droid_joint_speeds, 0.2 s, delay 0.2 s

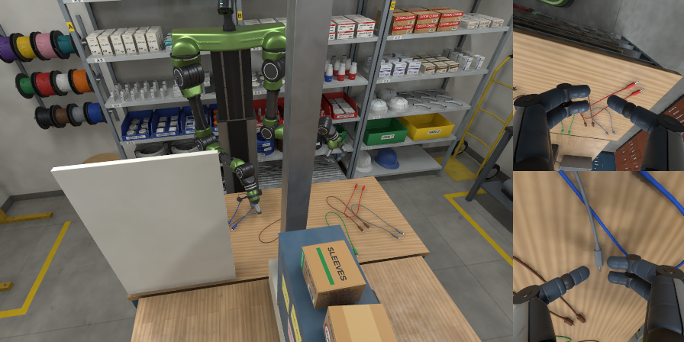R joints -34 4 92 -10 -57 -153, 479 48 24, -5 12 -99, -98 -22 2, 22, tips 0 -20 129, 12 19 130, -12 19 131. L joints 50 -11 128 -22 -81 -129, 304 521 152, 23 4 -97, -17 99 0, 21, tips 0 20 129, 12 -19 131, -12 -19 131. Torso joints 763. Base. Camera 1505 -45 1113, -78 8 -63, 13 99 -3

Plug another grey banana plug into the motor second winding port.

[0.05, -0.02, -0.03, 0.03, 0.06, -0.05, 0.82, 0.000, 0.000, 0.000, 0.000, 0.000, 0.000, 0.000, 0.000, 0.000, 0.00, 0.00, 0.00, 0.00, 0.00, 0.00, 0.83, 0.000, 0.000, 0.000, 0.000, 0.000, 0.000, 0.000, 0.000, 0.000, 0.000, 0.000, 0.000, 0.00]
